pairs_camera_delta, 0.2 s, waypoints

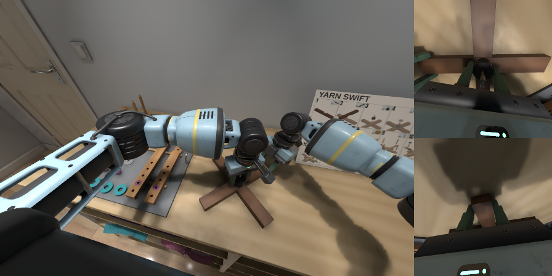R 227 119 557, -29 80 52, 51 59 -63, 40. L 113 148 493, 0 73 68, -96 19 -20, 41. Base. Head 14 43. Camera 489, 0 -73 -68

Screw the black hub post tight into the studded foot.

R: position x=+0 y=+0 z=+0 rotation rx=+0.1 ry=+0.0 rz=-0.1 grip=-1 | L: position x=+0 y=+0 z=+0 rotation rx=+0.0 ry=+20.2 rz=+18.7 grip=-6 | base forward=+0 left=+0 turn_left=+0.0 | head pan=-0.2 tilt=-0.1
